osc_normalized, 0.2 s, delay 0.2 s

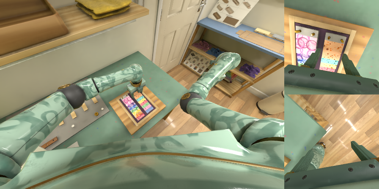R 438 -458 117, 0 0 -100, 0 -100 0, 110. L 457 -9 74, 1 0 -100, 53 -85 0, 63. Base. Camera 109 -8 636, 51 -6 -86, -11 -99 0

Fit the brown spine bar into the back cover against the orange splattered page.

[0.000, 0.000, 0.000, 0.000, 0.000, 0.000, -1.00, -0.056, 0.239, 0.019, -0.002, 0.001, -0.157, -0.14, 0.000, 0.000, 0.000]
